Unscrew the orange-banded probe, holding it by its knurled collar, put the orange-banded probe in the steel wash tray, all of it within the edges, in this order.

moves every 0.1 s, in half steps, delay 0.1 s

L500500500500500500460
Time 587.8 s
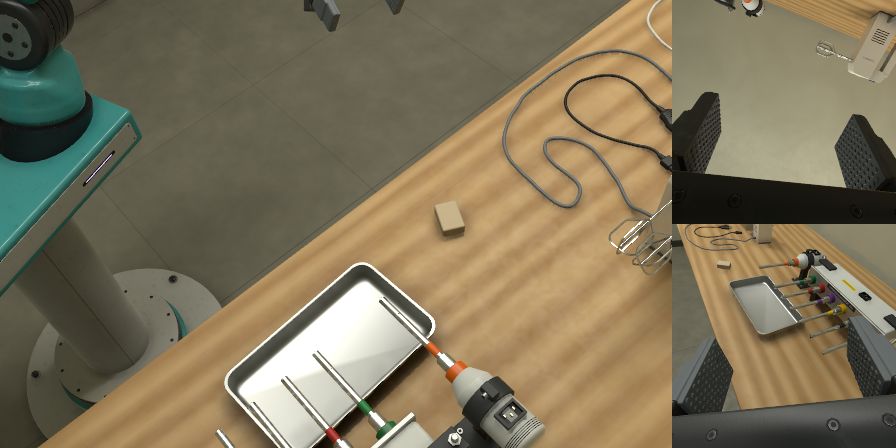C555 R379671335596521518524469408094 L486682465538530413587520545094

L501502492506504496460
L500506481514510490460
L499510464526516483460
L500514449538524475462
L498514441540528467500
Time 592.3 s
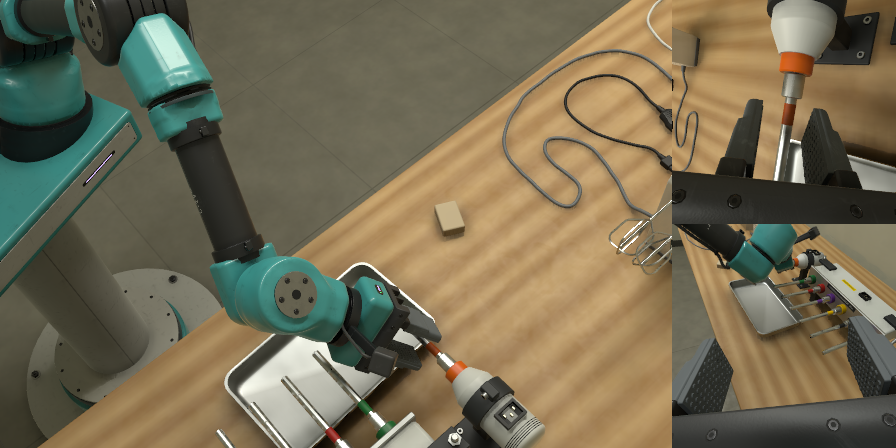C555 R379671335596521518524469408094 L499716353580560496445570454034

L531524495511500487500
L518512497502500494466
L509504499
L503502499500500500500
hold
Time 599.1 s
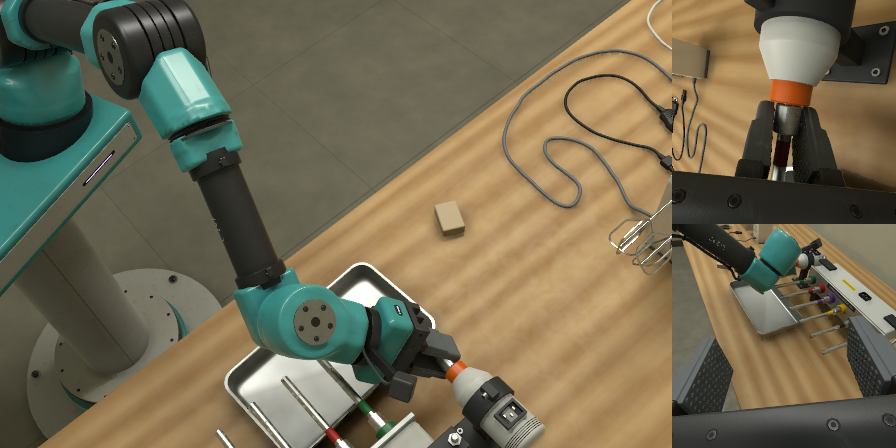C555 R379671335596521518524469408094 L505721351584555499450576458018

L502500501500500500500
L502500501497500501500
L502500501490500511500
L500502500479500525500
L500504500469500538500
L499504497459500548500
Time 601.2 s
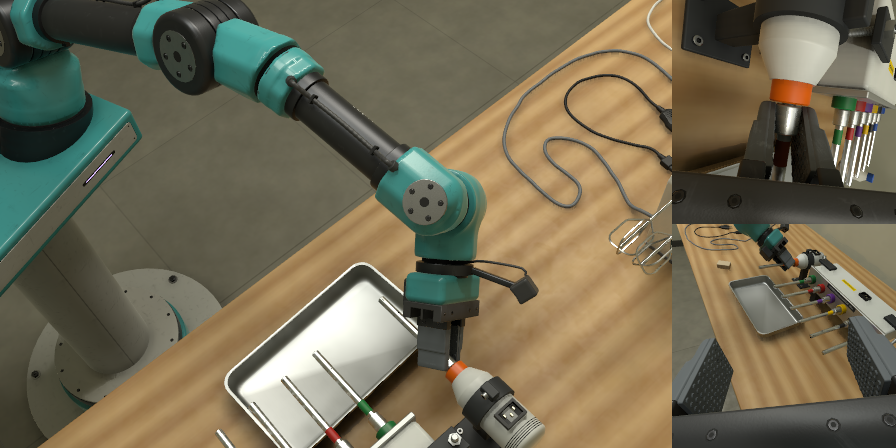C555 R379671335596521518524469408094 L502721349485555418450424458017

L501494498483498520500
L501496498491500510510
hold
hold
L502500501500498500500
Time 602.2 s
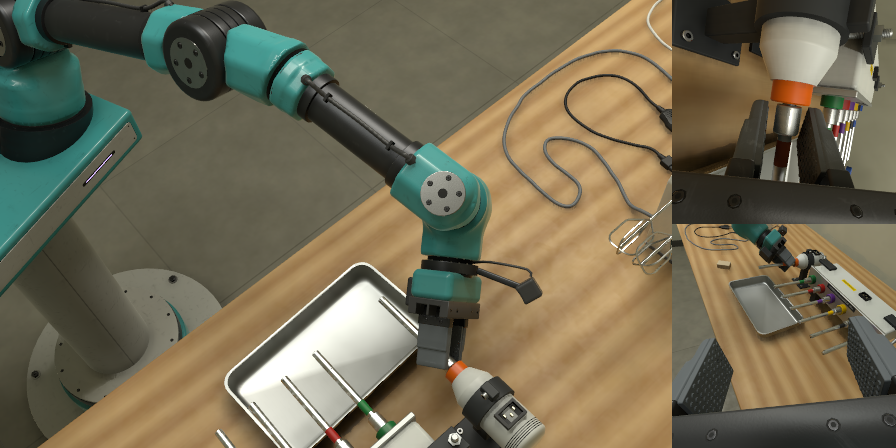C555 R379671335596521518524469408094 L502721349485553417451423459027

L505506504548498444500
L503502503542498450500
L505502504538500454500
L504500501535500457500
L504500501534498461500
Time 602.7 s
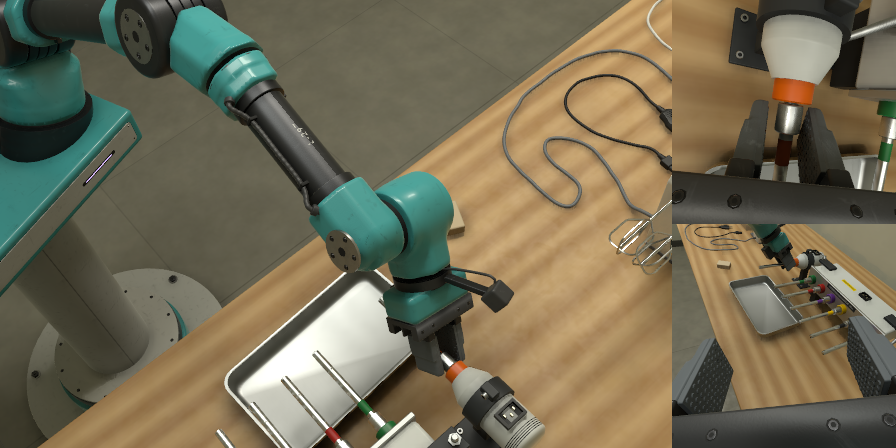C555 R379671335596521518524469408094 L503722350518581444426474438027

L503498503531498462500
L505500504531500462500
L503500503531500464500
L503502503531500462500
L505500504535500457500
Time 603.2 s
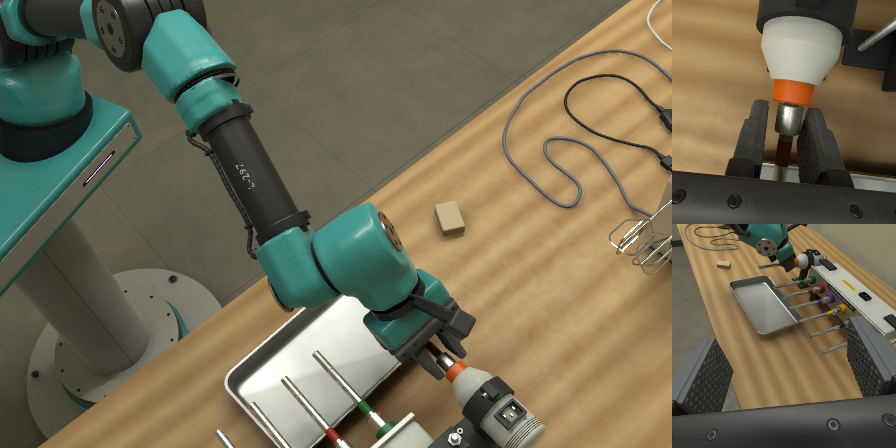C555 R379671335596521518524469408094 L504722351547583469425520437027

L506498502536500455500
L506496502538500454500
L505496504539500452496
L504496501531500462500
L502498501518500478477
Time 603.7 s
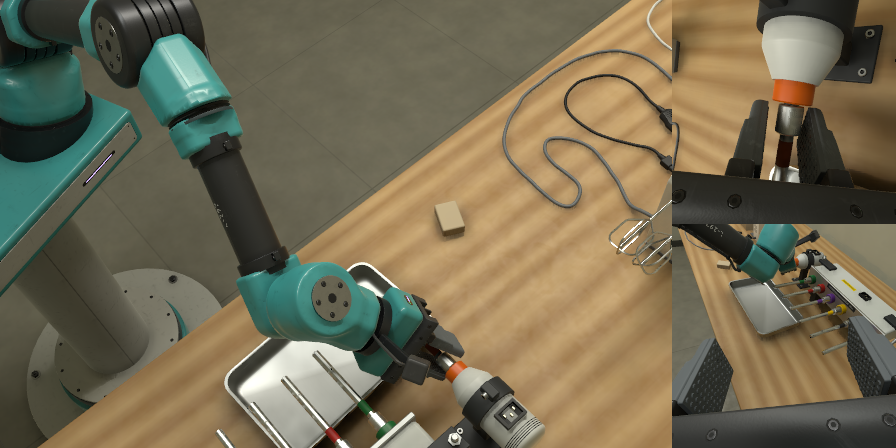C555 R379671335596521518524469408094 L505721352578562494443567453023

L502498501508500490500
hold
L502498501501500498500
hold
hold
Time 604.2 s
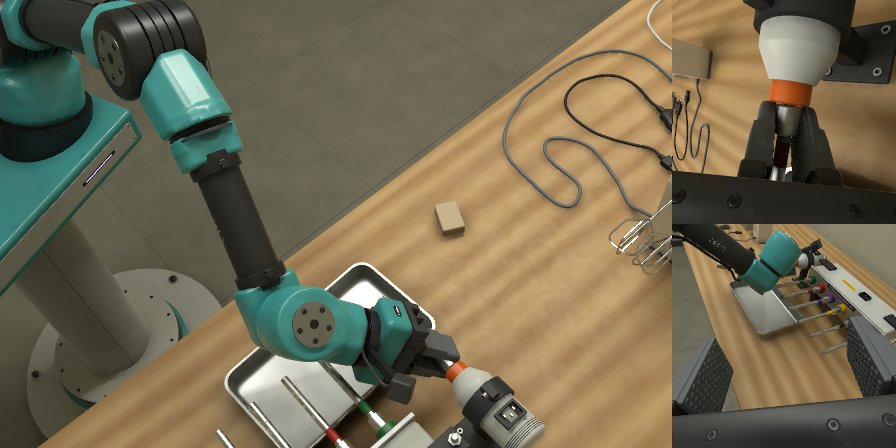C555 R379671335596521518524469408094 L505721351584554499451577459017

L502500501490500511500
L500502500479500525500
L498504499469500538500
L498504499462500546500
L496502499459500548500
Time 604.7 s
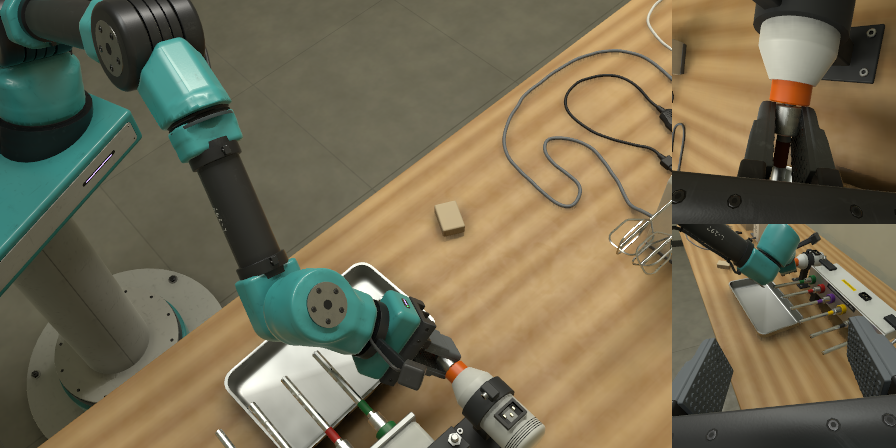C555 R379671335596521518524469408094 L505721351574566491439561450017

L496502499462500544500
L496502499465500541500
L496500499467498537500
L498500499470498534500
L498500499470500534500
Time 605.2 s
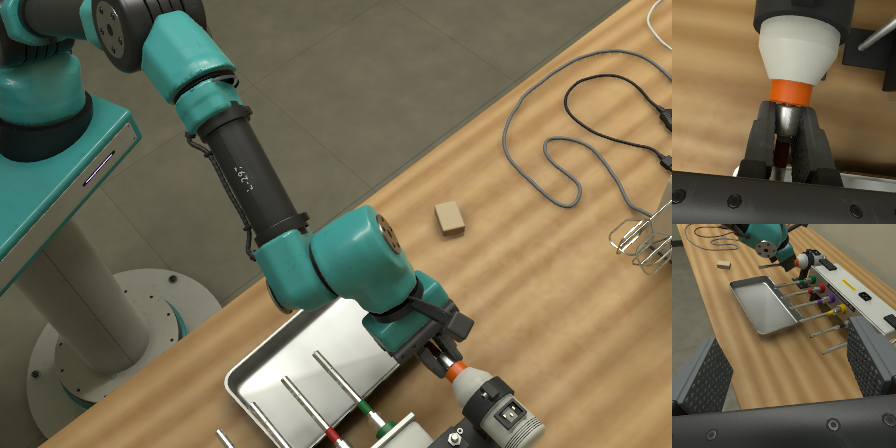C555 R379671335596521518524469408094 L504722350542584465424512437017

L496500499469500536500
L496498499466498539500
L496498499463498543500
L495496496459498548500
L495496496458498551500
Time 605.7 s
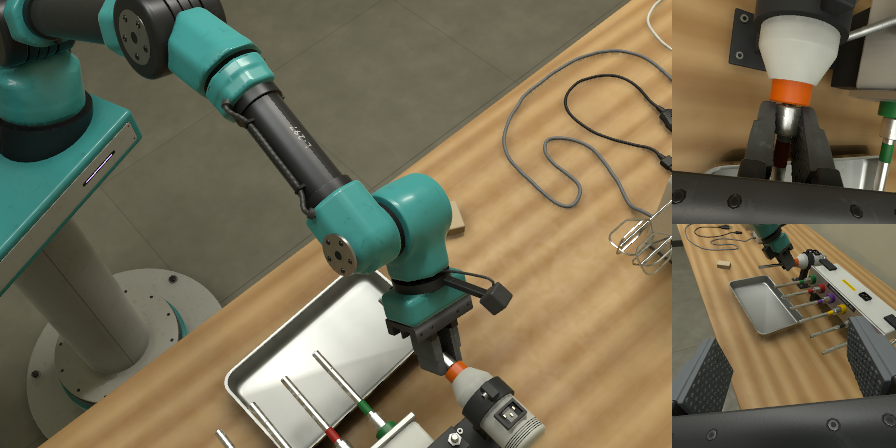C555 R379671335596521518524469408094 L503722350512579440428465440017

L495494496455500553500
L497492497457500549500
L497492497463498543500
L498492499472498533500
L500494500481500519500
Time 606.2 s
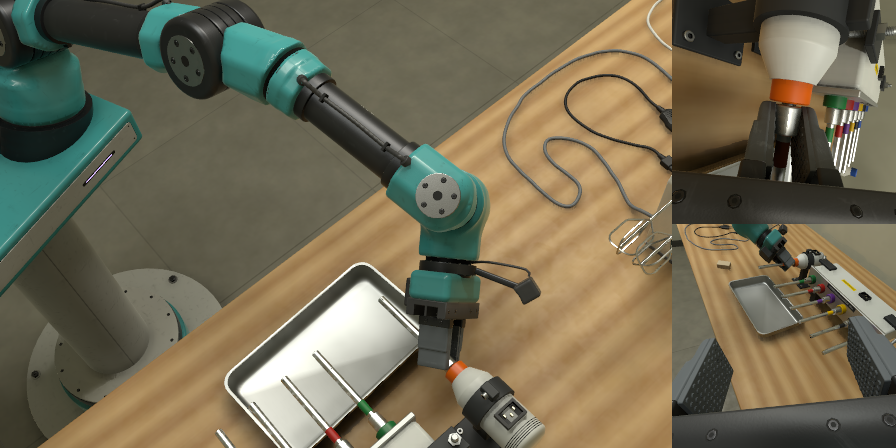C555 R379671335596521518524469408094 L501721349482549415455419463017

L500494500491500510510
hold
L500498500497500501500
hold
L500502500504500495500
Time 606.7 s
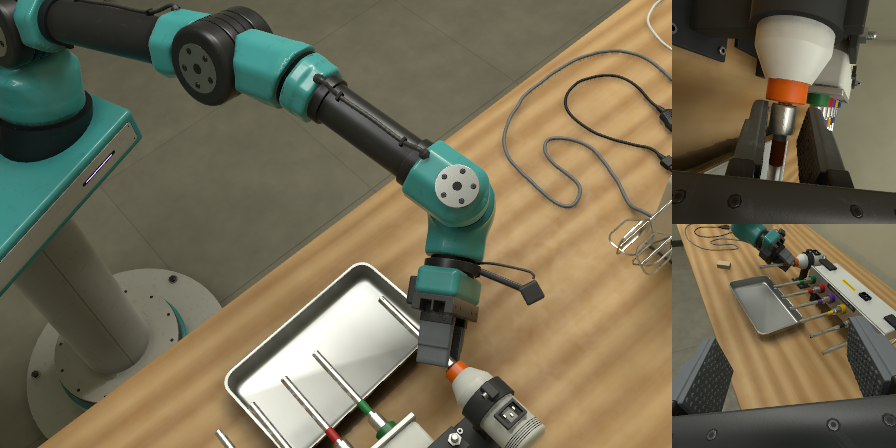C555 R379671335596521518524469408094 L501720349478540411464412470027

L502504501517500480500
L502504501531500464500
L503506503542500449500
L503506503548498442500
L503504503548498444500
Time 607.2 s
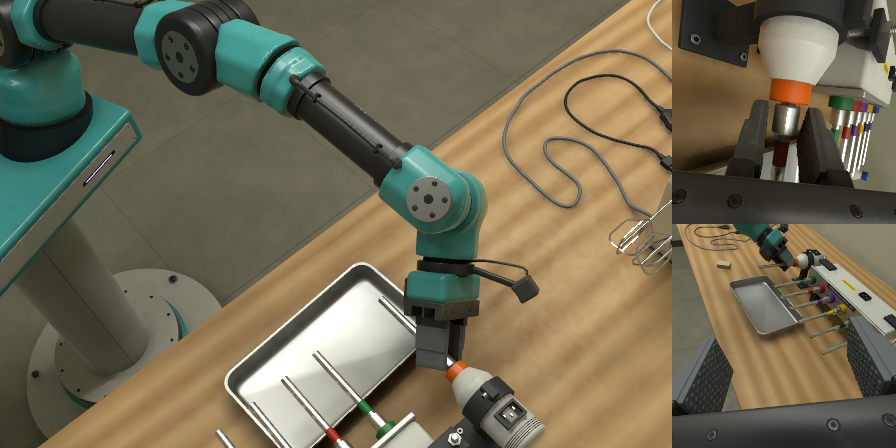C555 R379671335596521518524469408094 L502721349490561421445431454027

L503502503542500450500
L505502504538500454500
L505500504535500457500
L504500501534498461500
L504500501531498462500
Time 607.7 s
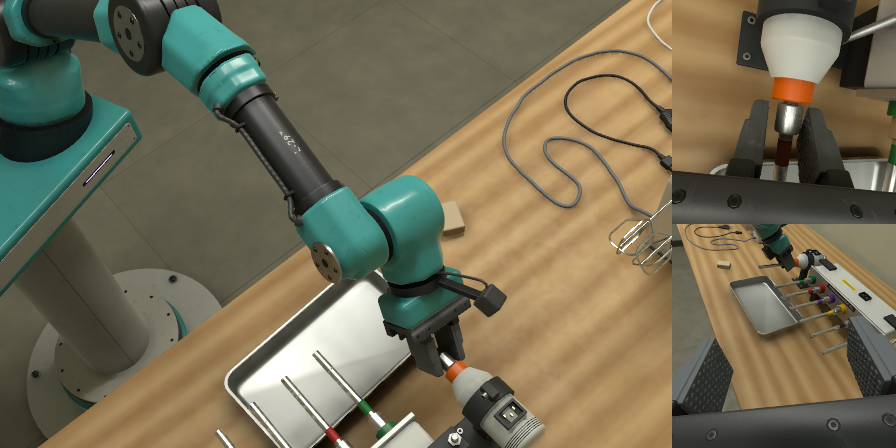C555 R379671335596521518524469408094 L503722350523583449424483437027

L504502501531500462500
L503500503529500463500
L503500503529500463500
L505498504535500459500
L506498502535500457500
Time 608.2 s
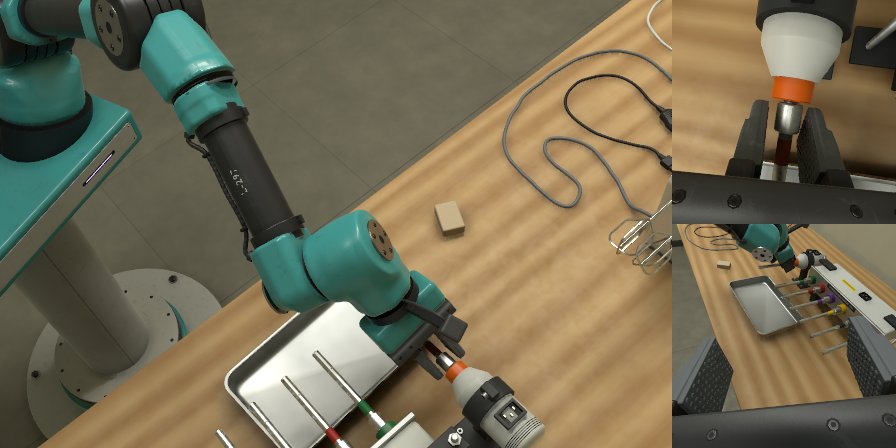C555 R379671335596521518524469408094 L504722351552581473426527439027

L506498502536500455500
L506498502538500454500
L504496501534500461496
L504496501521500473500
L504498501509500486477
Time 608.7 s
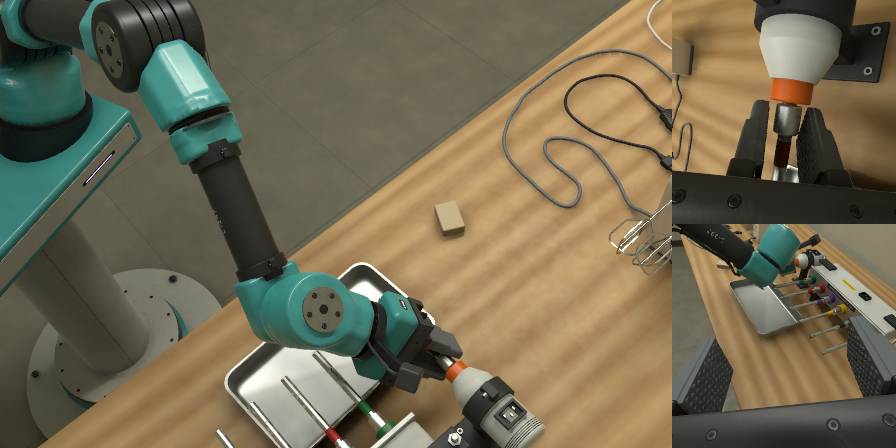C555 R379671335596521518524469408094 L505721352581559497446572456023

L502500501504500495500
hold
hold
L501500503496500505500
L500500500486500517500
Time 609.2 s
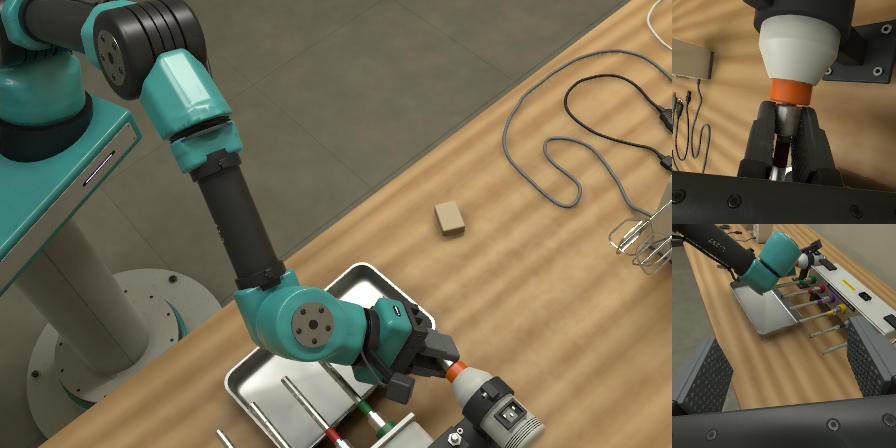C555 R379671335596521518524469408094 L505721352584554499451577459017

L500502500475500530500
L498504499465500543500
L496504499459500548500
L496502499462500546500
L496502499465498543500
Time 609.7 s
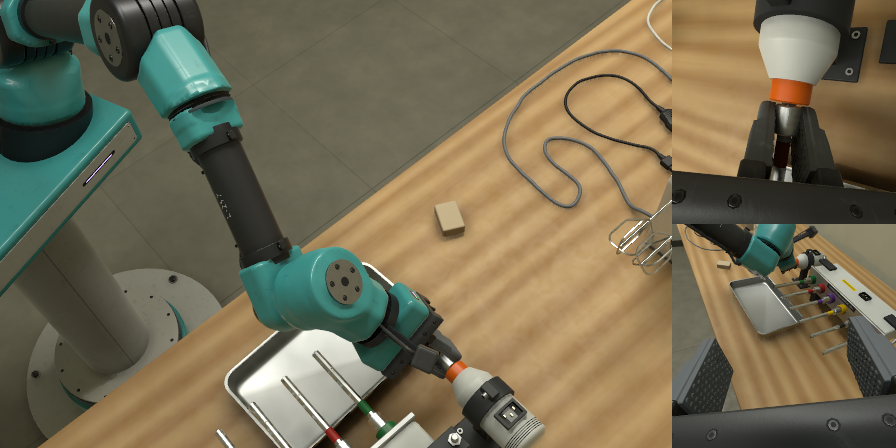C555 R379671335596521518524469408094 L504722351565574483432547444017

L496502499466498539500
L496500499467498537500
L498500499470498534500
L496500499470498534500
L496500499469498538500
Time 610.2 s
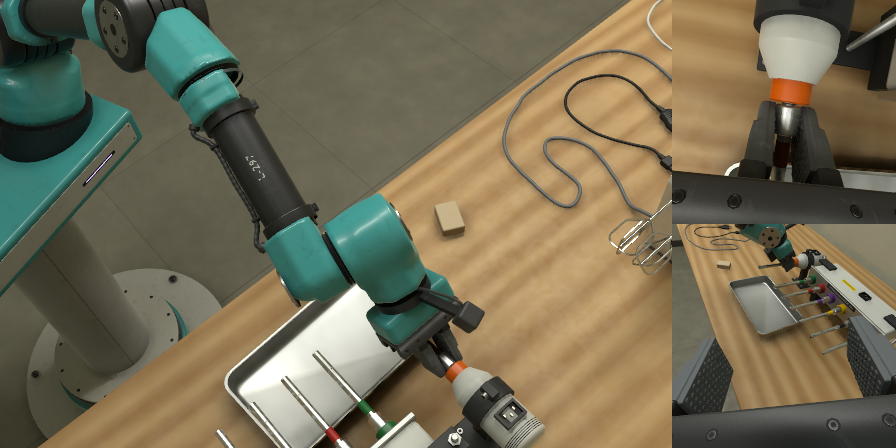C555 R379671335596521518524469408094 L503722350535584458423500436017

L496498499466498539500
L496498499463498543500
L495496496461498548500
L495496496457498553500
L495494496455498553500
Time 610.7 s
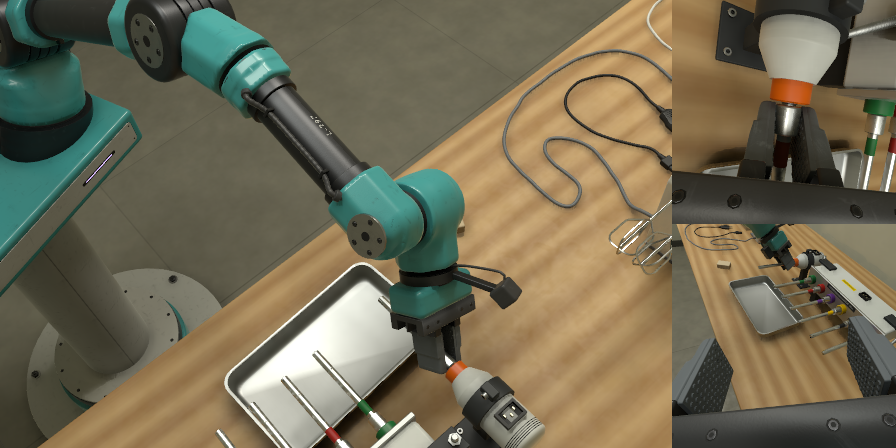C555 R379671335596521518524469408094 L502722349503573432433451445017

L497492497458500550500
L496492499465500541500
L498492499475498530500
L498494499486500517500
L500496500493500508500
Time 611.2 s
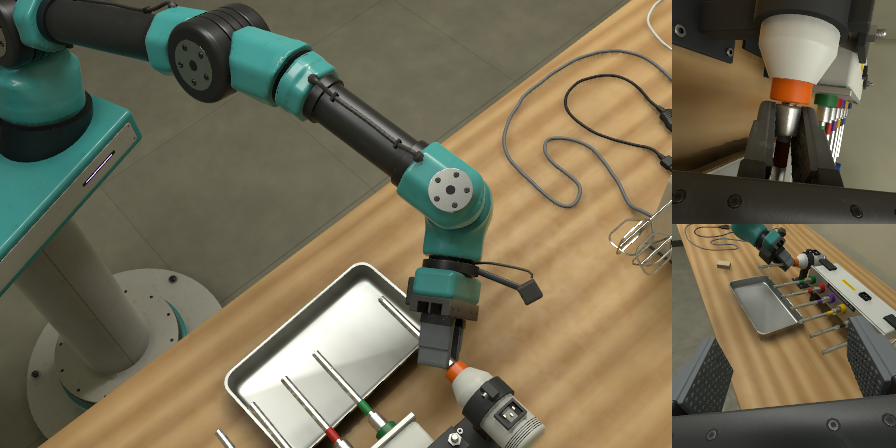C555 R379671335596521518524469408094 L501721349479543412461414467017

L500496500
hold
hold
L500500500
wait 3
L500500500500500500510
hold
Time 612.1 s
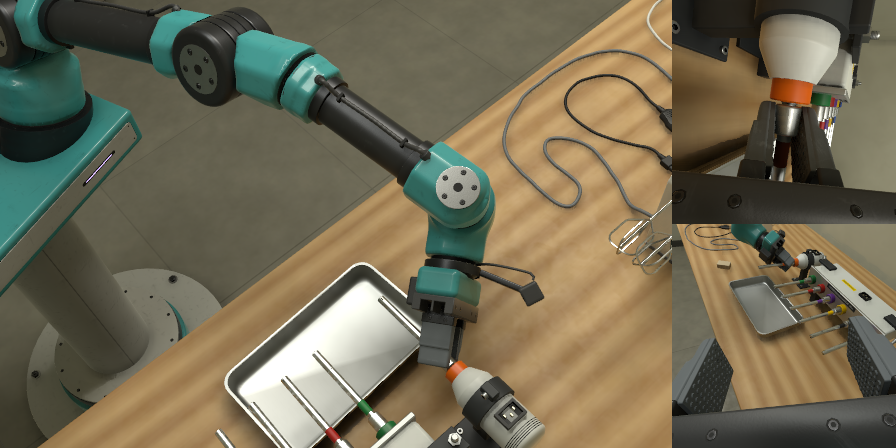C555 R379671335596521518524469408094 L501721349478540411464412470017

hold
hold
L500500500501500498500
L500500500511500487500
L502502501524500472500
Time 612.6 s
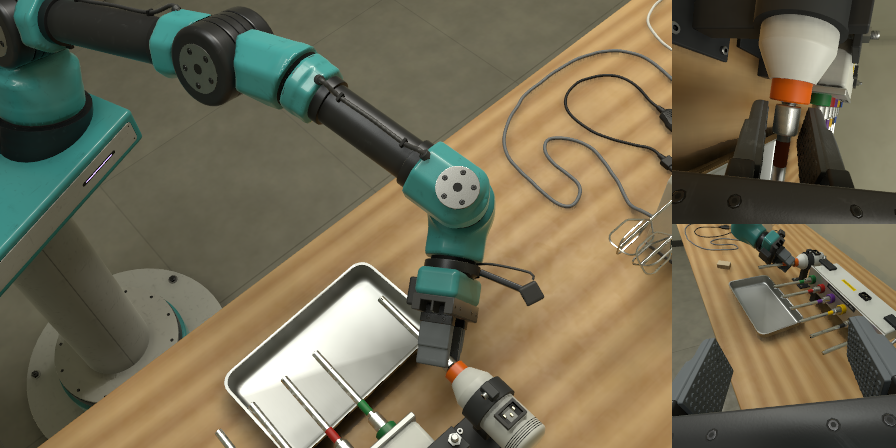C555 R379671335596521518524469408094 L501721349478541411462413469027

L504502501538498454500
L505506504548498442500
L503504503548500442500
L505504504544500449500
L503502503541500452500
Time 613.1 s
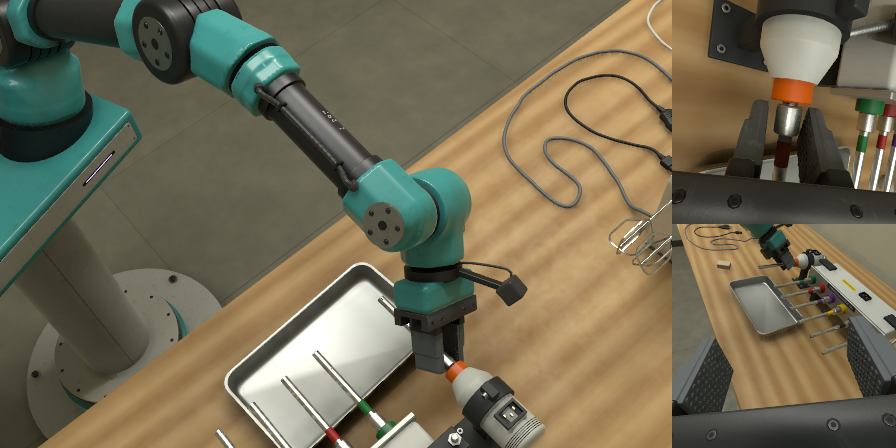C555 R379671335596521518524469408094 L502722350505574433432454443027

L505500504538498456500
L505502504532498460500
L503500503531500462500
L503500503531500464500
L504500501529500463500
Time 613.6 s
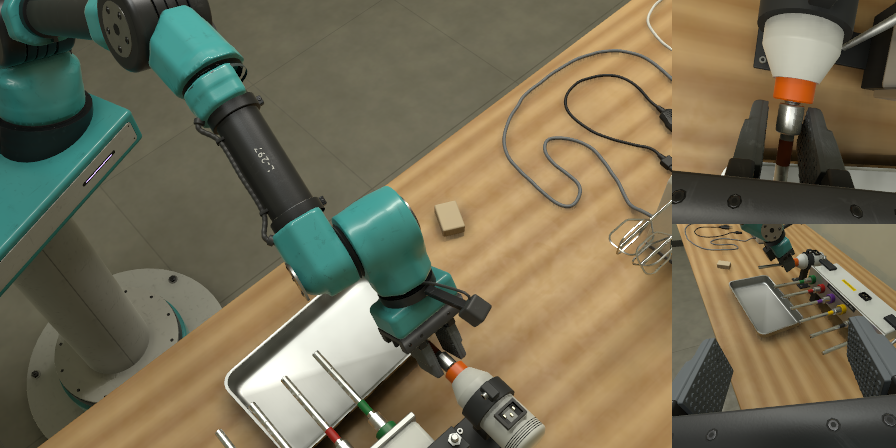C555 R379671335596521518524469408094 L504722351536584460423502436027

L504500501529500463500
L503500503532500460500
L505500504535500457500
L507498504538500456500
L506496502538500454500
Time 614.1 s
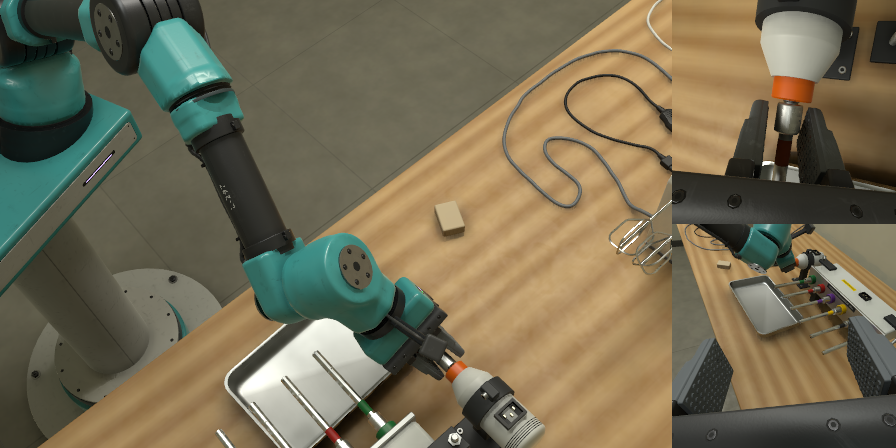C555 R379671335596521518524469408094 L504722351565574484432548444027

L506496502536500455496
L504496501526500466500
L502498501514500482477
hold
hold
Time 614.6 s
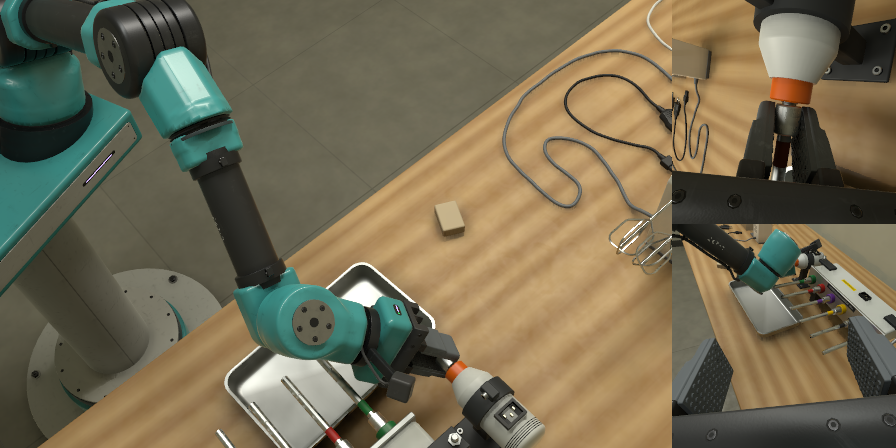C555 R379671335596521518524469408094 L505721352584554499450577459017

hold
L502498501497498501500
L500500500490498511500
L500502500480500523500
L498502499469500536500
L496504499462498546500
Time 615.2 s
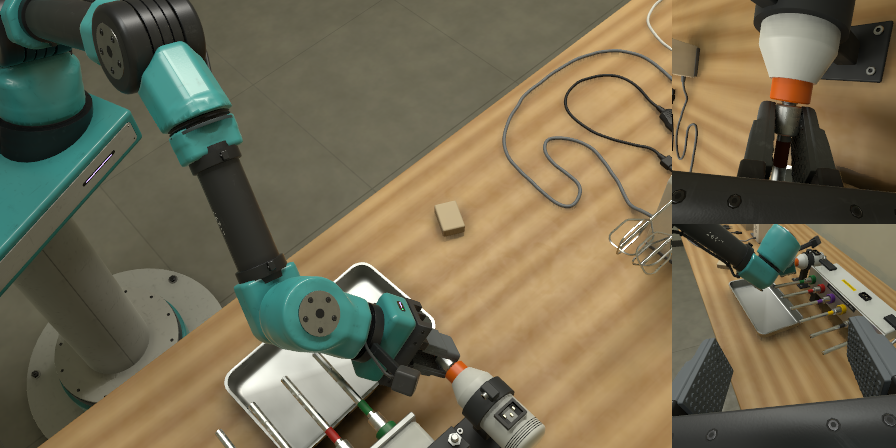C555 R379671335596521518524469408094 L505721352579561495444569454017

L497502497459500548500
L496502499462500544500
L496502499466498539500
L496500499469498538500
L498500499469498536500
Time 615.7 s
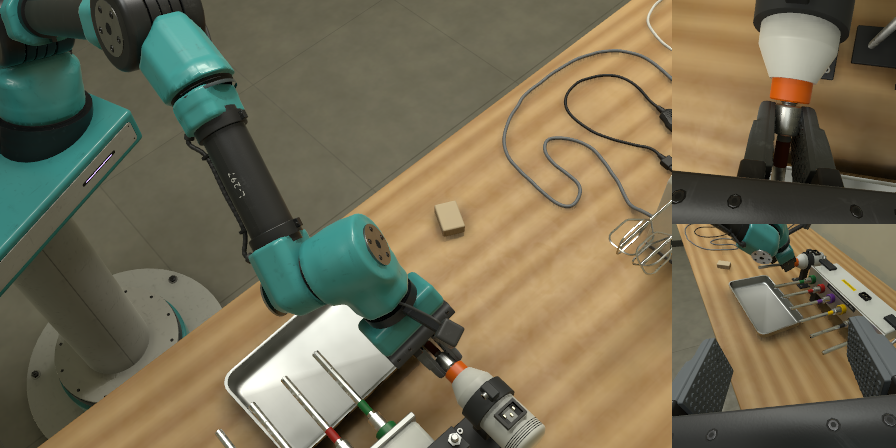C555 R379671335596521518524469408094 L504722351548582470425522438017

L496500499469498536500
L496498499469498536500
L497498497469498538500
L497498497465498541500
L497498497462498546500
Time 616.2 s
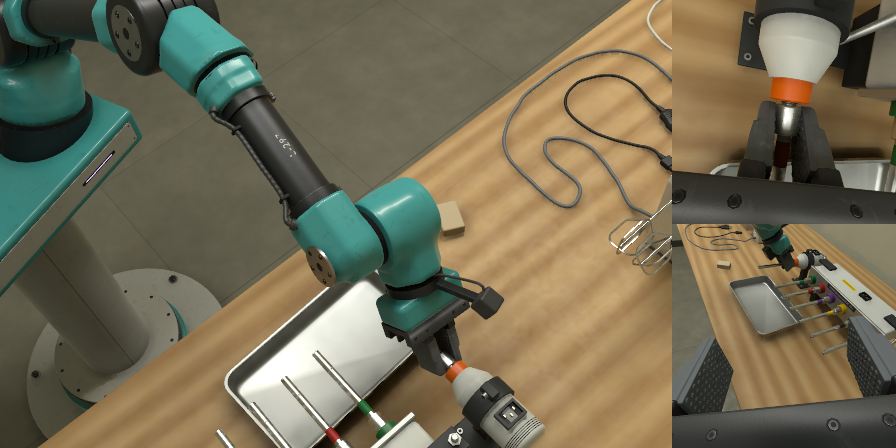C555 R379671335596521518524469408094 L503722350519582446425476438017

L495496496458498551500
L495494496455498553500
L497492497456498551500
L497492497462498544500
L499492497472498535500
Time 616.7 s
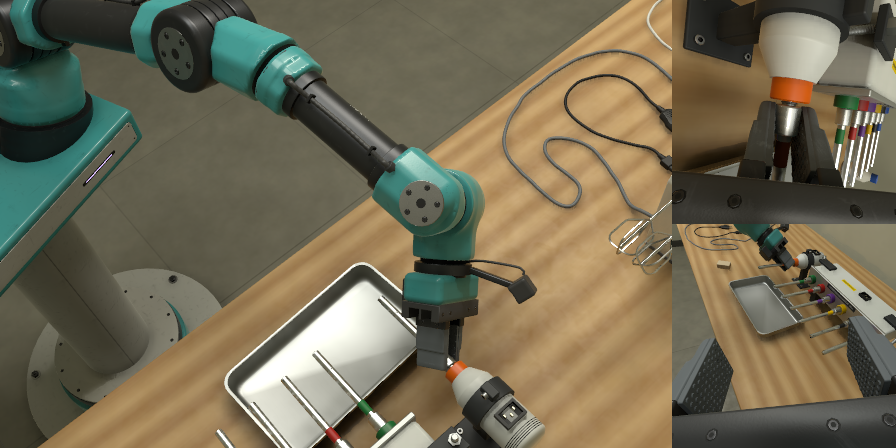C555 R379671335596521518524469408094 L501721349486556418449425458017

L499494497480498521500
L500496500491498510510
L500496500
hold
hold
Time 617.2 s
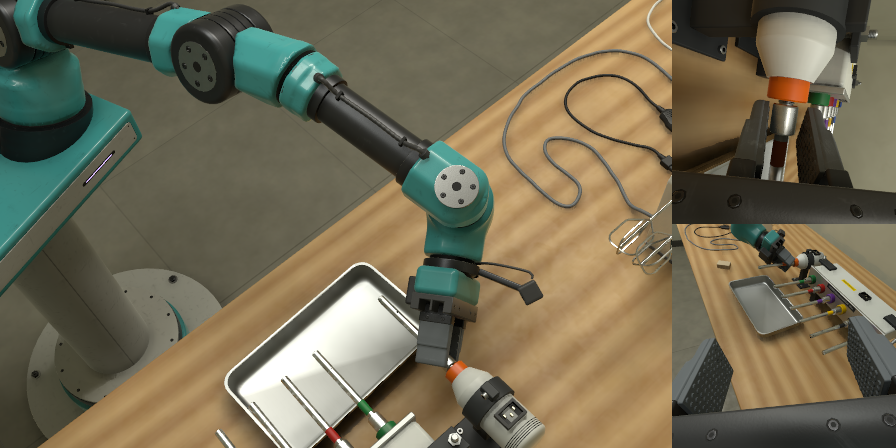C555 R379671335596521518524469408094 L501720349478540411464412470027

L502502501503500497500
L502502501514500483500
L502504501528500467500
L501504503541500452500
L503508503548500444500
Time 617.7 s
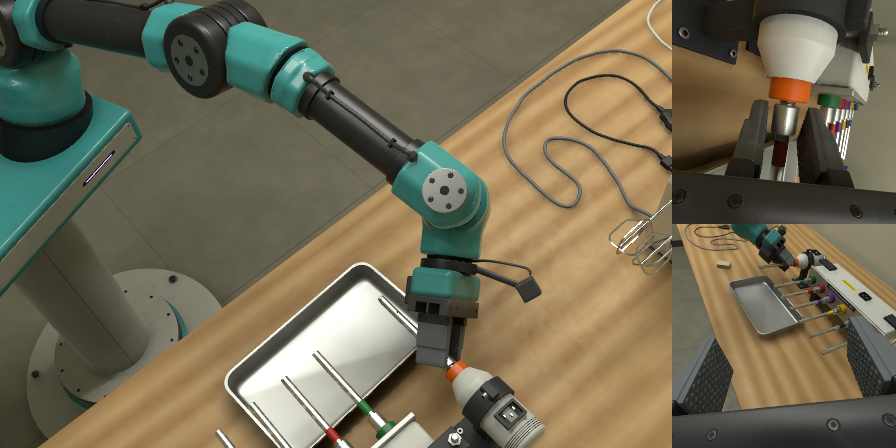C555 R379671335596521518524469408094 L501721349484551416453421461027

L503504503547500446500
L505504504544498449500
L505502504539498452500
L503502503535500457500
L504502501534500461500
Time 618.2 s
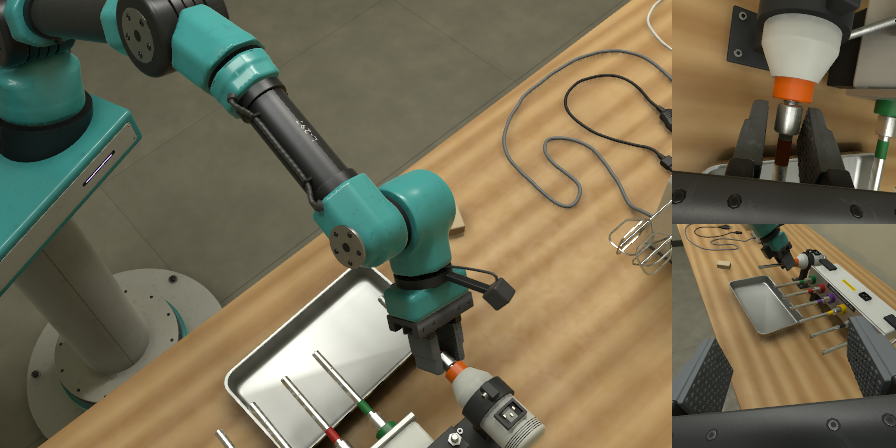C555 R379671335596521518524469408094 L503722350516580443427471439027

L504502501531500462500
L503502503531500464500
L503500503531500464500
L503500503531498462500
L503500503532500460500
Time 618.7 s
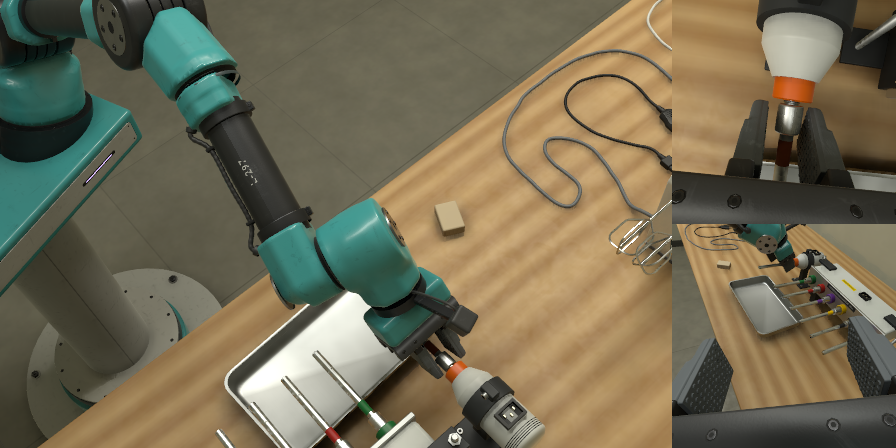C555 R379671335596521518524469408094 L504722351545583467424517437027

L506500502535500457500
L506498502536500453500
L506498502539500452500
L505496504535500457496
L504498501524500472500
